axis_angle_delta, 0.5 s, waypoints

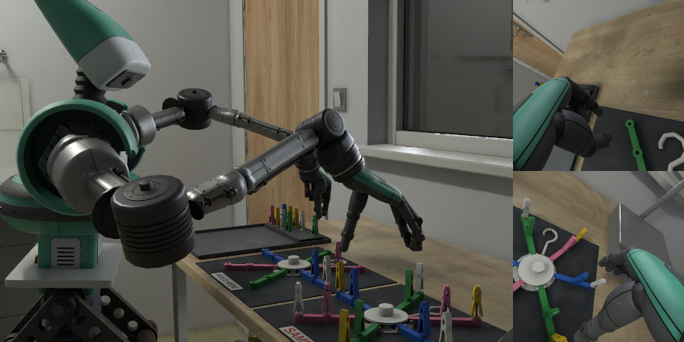R 524 -285 186, 0 0 -100, 100 0 0, 96, tips 15 -12 123, 21 106 124, 4 106 125, -13 107 122, -28 104 102. L 573 296 124, 0 0 -100, -54 -84 0, 13, tips 15 -27 124, 15 -67 126, 6 -43 74, -10 -41 64, -21 -38 59. Base. Camera 187 -1243 441, 14 98 -13, 99 -14 -2

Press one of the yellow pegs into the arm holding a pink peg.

right position: 0.0 0.0 0.0; rotation: -0.84 -0.52 -0.13 0.1
left position: -0.7 18.6 0.1; rotation: 0.00 0.00 -1.00 26.7; gripper: 1.4; thumb: 0.0 -0.1 0.0; index: 0.0 0.0 0.0; middle: 0.0 0.0 0.0; ring: 0.0 0.0 0.2; little: 0.0 -0.1 0.1
base: 0.0 0.0 0.0
